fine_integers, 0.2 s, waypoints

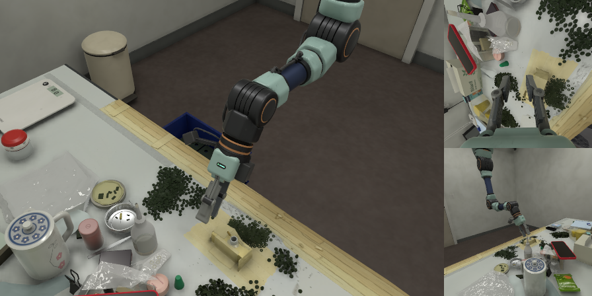R 214 -424 104, 25 -49 -83, -52 65 -55, 31. Base. Camera 647 -597 739, -65 30 -70, 41 91 1
21390,-42372,10396,-9260,27741,-8761,3137,0,0,0

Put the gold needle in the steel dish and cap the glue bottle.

22281,-43528,10499,-11731,27574,-8457,3138,8,10,-3
